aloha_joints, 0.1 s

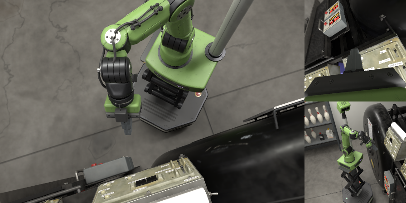R joints -4 4 -27 93 -52 49 3, 420 20 1347, 48 32 -81, -43 90 10, 0. Torso joints 330. Camera 458 136 2196, -17 -10 -98, -46 89 -1
[-0.068, 0.074, -0.479, 1.628, -0.900, 0.848, 0.047, 0.00, 0.330]

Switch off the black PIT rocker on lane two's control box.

[-0.047, 0.093, -0.467, 1.605, -0.990, 0.716, 0.024, 0.00, 0.330]
